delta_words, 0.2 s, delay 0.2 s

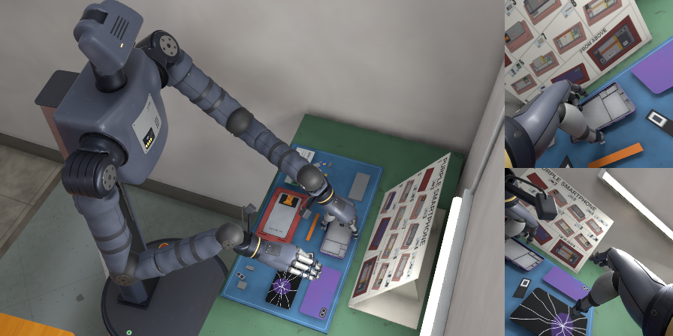R 60 1423 802, 44 90 -6, 86 -44 -25, 96, tips 15 -12 123, 21 106 124, 4 106 125, -13 107 122, -28 104 102. L 193 1513 974, 0 100 0, -93 0 38, 58, tips 15 3 125, 15 -96 125, 6 -43 74, -10 -40 66, -22 -39 59. Camera 1548, -4 78 63, 100 5 0

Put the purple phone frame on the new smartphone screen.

Rt500500500 L down 8 near 1 tipaway 0 close 1t500498500i500502500m500500500r500500500l500500501
